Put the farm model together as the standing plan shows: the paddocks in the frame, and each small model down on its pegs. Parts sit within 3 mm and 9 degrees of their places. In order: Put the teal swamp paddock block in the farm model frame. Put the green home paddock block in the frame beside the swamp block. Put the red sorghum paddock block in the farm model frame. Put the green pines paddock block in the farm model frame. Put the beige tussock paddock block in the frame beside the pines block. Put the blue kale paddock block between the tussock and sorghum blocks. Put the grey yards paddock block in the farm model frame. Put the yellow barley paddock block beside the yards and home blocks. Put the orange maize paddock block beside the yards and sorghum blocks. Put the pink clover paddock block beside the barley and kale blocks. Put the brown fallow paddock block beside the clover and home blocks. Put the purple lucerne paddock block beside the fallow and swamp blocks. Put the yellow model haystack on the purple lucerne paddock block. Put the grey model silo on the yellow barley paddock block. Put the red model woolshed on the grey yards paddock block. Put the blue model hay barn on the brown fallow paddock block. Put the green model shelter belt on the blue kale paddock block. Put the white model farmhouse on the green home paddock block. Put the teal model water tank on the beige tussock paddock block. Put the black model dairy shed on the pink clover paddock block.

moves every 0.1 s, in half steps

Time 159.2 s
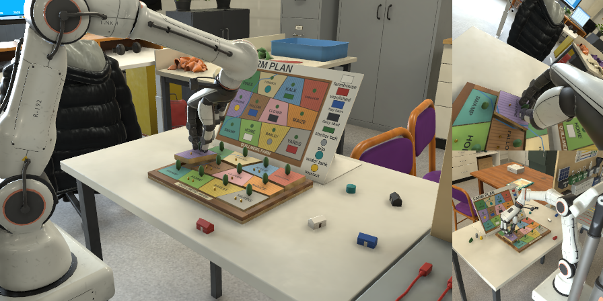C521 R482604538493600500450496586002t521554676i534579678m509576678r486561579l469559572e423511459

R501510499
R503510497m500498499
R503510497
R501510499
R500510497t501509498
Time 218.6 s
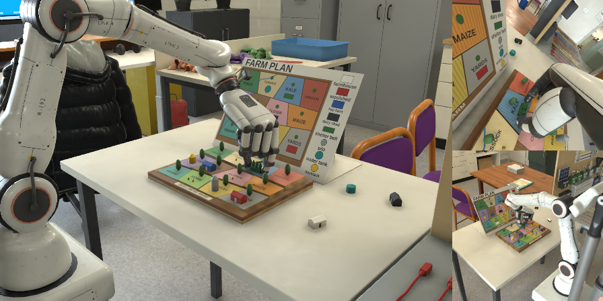C521 R519607513501600498571497429023t521535677i522596679m510563590r486560581l469559573e420511465

R499480499m499498512l501497509
R499468499i500501500m499499510r500499504
R500460500m499500508r500500503l500500504
R501460496500496500500m500500503r500500503l500500503
R510464476500484500500m500501503
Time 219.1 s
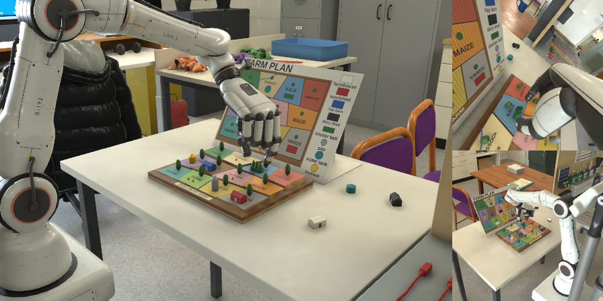C521 R519599512501600498572497430027t521532677i522601678m509561603r486558590l469556582e418510463

R522472454500472500500r500500503
R529482438503462500500r500500503l501500501
R532492430503456500500m500500501
R533496428501452499500
R533498428501452499500
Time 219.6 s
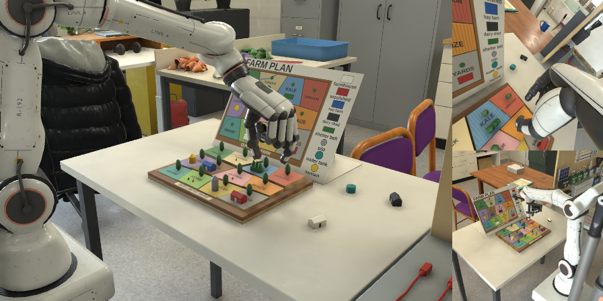C521 R527595497500600499592499461027t521532677i522601678m509562605r486558594l470556584e409507451

R535498427501454499500
R533498428503456497500
R530498434503458497500
R529498441500462497500
R529498444500466497500
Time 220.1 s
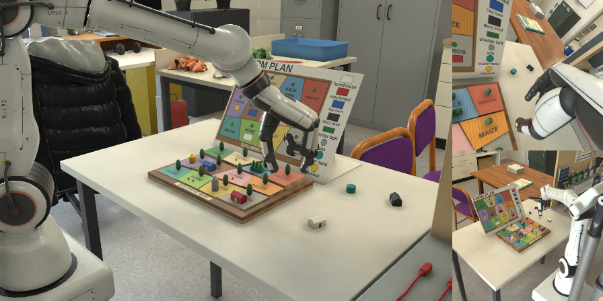C521 R536595479499600499600501502027t521532677i522601678m509562605r486558594l470556584e406506447

R527498445501466499500
R526498447501468499500
R526500447501468499500
R526506444501466499500
R527512445501466499500
